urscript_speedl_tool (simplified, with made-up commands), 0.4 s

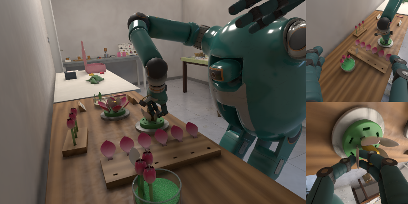R 2 305 789, -2 87 50, -68 -37 63, 1, tips 0 -9 146, 12 10 147, -12 9 147. L 176 -16 392, -76 50 42, 55 13 83, 126, tips 0 75 145, 12 -74 147, -12 -74 147. Base. Camera 1159, -2 31 95, 100 6 0

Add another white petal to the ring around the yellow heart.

right: speedl(in_tool([0.000, -0.004, -0.005, 0.00, 0.00, 0.00]), a=5)
right: rq_move(232)
right: set_thumb([0.000, -0.020, 0.002])
right: set_index([0.000, 0.019, 0.002])
right: set_middle([0.000, 0.020, 0.002])
left: speedl(in_tool([0.000, 0.000, 0.000, 0.00, 0.00, 0.00]), a=5)
left: rq_move(0)
left: set_thumb([0.000, 0.000, 0.000])
left: set_index([0.000, 0.000, 0.000])
left: set_middle([0.000, 0.000, 0.000])
set_base([0.000, 0.000, 0.000])
